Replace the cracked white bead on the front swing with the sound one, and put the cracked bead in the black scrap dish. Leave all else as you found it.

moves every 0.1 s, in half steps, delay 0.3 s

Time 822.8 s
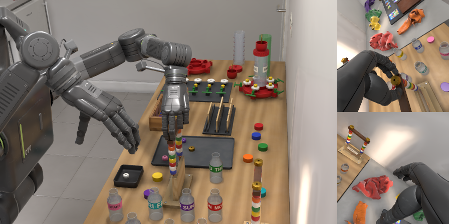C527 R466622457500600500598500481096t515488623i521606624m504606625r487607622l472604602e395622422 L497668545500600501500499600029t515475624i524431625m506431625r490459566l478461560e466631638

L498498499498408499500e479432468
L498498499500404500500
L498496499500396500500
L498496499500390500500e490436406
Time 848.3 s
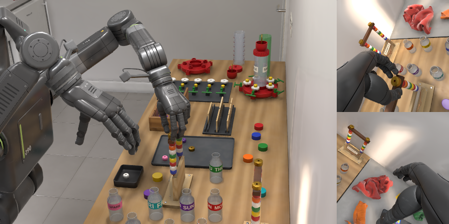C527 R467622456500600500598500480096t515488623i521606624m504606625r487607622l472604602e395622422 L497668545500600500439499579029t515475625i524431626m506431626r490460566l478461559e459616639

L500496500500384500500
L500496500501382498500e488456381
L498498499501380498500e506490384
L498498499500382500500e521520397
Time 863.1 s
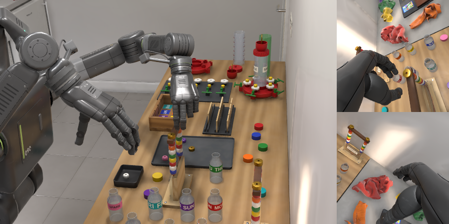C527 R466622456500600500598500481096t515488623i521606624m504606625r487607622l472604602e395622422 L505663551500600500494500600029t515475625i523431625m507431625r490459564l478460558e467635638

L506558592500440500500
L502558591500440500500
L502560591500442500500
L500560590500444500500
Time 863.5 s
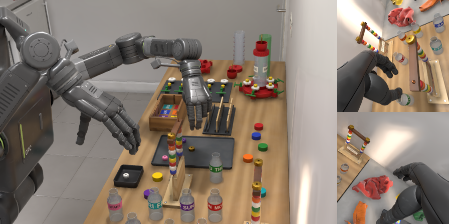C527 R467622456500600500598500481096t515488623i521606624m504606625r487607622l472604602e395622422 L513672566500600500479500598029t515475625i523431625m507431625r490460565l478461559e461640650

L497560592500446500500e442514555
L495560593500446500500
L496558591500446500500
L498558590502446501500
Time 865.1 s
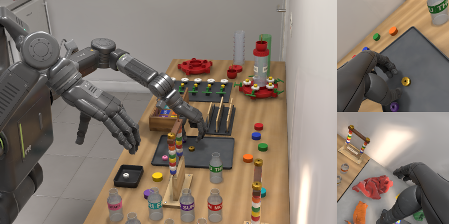C527 R466622457500600500598500481096t515488623i521606624m504606625r487607622l472604602e395622422 L513717620499600500402500520029t515475625i523431625m507431625r490460566l478461560e432653678

L495520484
L495526484
L497522489
L497520495
L498518499
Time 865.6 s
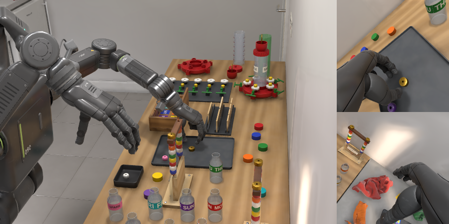C527 R466622457500600500598500481096t515488623i521606624m504606625r487607622l472604602e395622422 L512718619499600500402500520029t515475625i523431625m507431625r490460566l478461560e433654677

L498510499
hold
hold
hold
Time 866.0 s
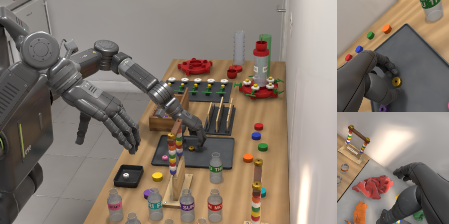C527 R467622457500600500598500481096t515488623i521606624m504606625r487607622l472604602e395622422 L512724617499600500402499520029t515475625i523431625m507431625r490460566l478461560e434655676

Lt500494500i500505500m500505500
hold
Lt500494500i500505500m500505500
Lt500495500i500505500m500505500
Lt500495500i500505500m500506500
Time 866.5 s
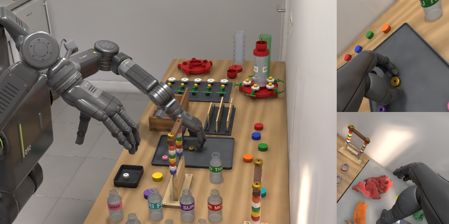C527 R466622457500600500598500481096t515488623i521606624m504606625r487607622l472604602e395622422 L512725617499600500402500520027t515474625i523432625m507432625r490460566l478461560e434655676

Lt500498499i500501499m500501499
Lt500492497i500502498m499502498r500500499l501500499
Lt501487495i499504498m499505497r500500497l501500497
Lt501484495i499507498m499507497
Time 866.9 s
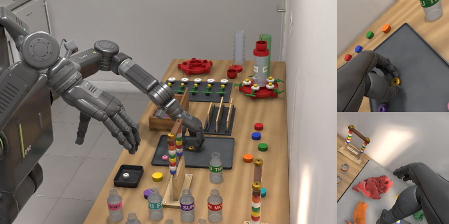C527 R466622457500600500598500481096t515488623i521606624m504606625r487607622l472604602e395622422 L512724617500600500402500520016t515469625i524438626m507438626r490460566l478461560e434655676

Lt501487496r500500497l501499497
L500484500m500508497r500500497l501499497
L500458500e494486504
L497428495501496498500r500500497l500500498e497478501
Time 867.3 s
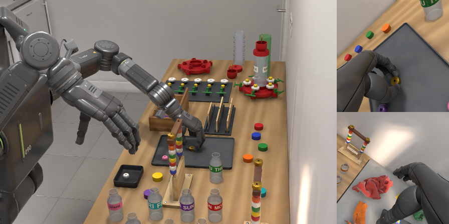C527 R467622457500600500598500481096t515488623i521606624m504606625r487607622l472604602e395622422 L512725617499600500402499520014t515467624i524437625m506437625r490460563l479461557e434655676

L492408485500488500500
L489402469500466500500t500487496r500499497l500500498
L487404456502436501500
L484406446502414501500
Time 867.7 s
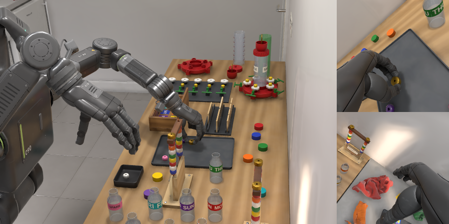C527 R467622457500600500598500480096t515488623i521606624m504606625r487607622l472604602e395622422 L512717617500600500402500519014t516467624i524438625m506438625r490460560l479460554e433653677

L484404440500406500500r500499499l500499499e595454422
L483402436500404500500e599444402
Re496500499 L481400435502404501500e590420386
L481406437501404503500r499499499l500499499e570398376
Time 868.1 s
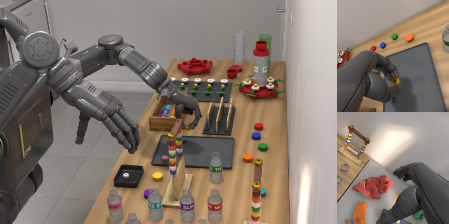C527 R466622457500600500598500480096t515488623i521606624m504606625r487607622l472604602e395622422 L509696608500600500404500472014t516467624i524438625m506438625r490459558l479460552e442648671

L482410439502402501500e547382370
L482414438502404501500e522376368
L484420434502414501500e497374367
L484424425502420501500e483386358
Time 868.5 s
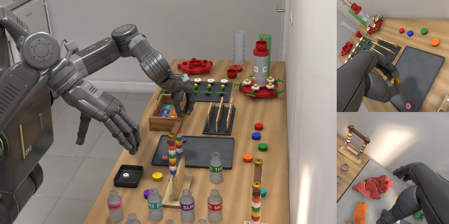C527 R467622457500600500598500480096t515488623i521606624m504606625r487607622l472604602e395622422 L506677595499600499442499419014t516467624i524438625m506438625r490458557l478459551e459633650

L485434415500420500500e474408346
L488452420500430500500e474438359
L491476436498448499500e480468393
L495500465498468499500e493492437
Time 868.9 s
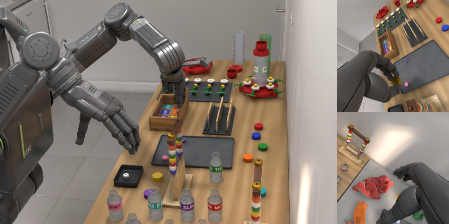C527 R466622456500600500598500480096t515488623i521606624m504606625r487607622l472604602e395622422 L503661581500600500499500400014t516467624i524438625m506438625r490458556l478459551e461608623

L497516489e502504475
L497514501e504504495
Le504504499
hold
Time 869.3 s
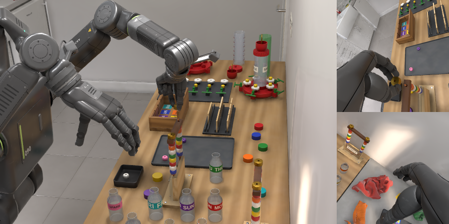C527 R466622456500600500598500480096t515488623i521606624m504606625r487607622l472604602e395622422 L502658569500600500532500405014t516467624i524438625m506438625r490458556l478459551e457600601

L497498501
hold
Lt499488496i498507498m500507497r500499499
hold
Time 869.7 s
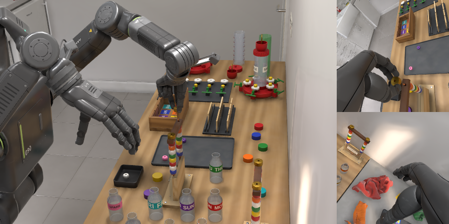C527 R467622456500600500598500481096t515488623i521606624m504606625r487607622l472604602e395622422 L502659569500600500532500405014t516467624i524438625m506438625r490458556l478459551e457600600

L498500506
L498500506
hold
hold
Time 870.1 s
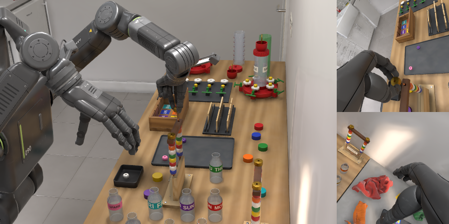C527 R467622456500600500598500480096t515488623i521606624m504606625r487607622l472604602e395622422 L502660569500600500532500405014t515467624i523438625m506438625r490457556l478459551e457600600

L501512503
L504526501
L502528501
L499520502
L497514501
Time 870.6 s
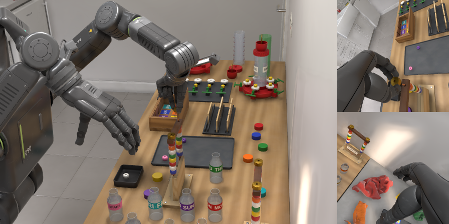C527 R466622456500600500598500481096t515488623i521606624m504606625r487607622l472604602e395622422 L502660569500600500532500405014t514467624i523438625m506438625r490457556l478459551e458601601

L497512501
L499508502
L499508504
hold
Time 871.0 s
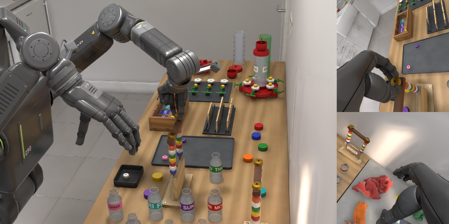C527 R467622456500600500598500481096t515488623i521606624m504606625r487607622l472604602e395622422 L503665569500600500532500405014t514467624i523438625m506438625r490457556l478459551e459603601

hold
hold
hold
hold
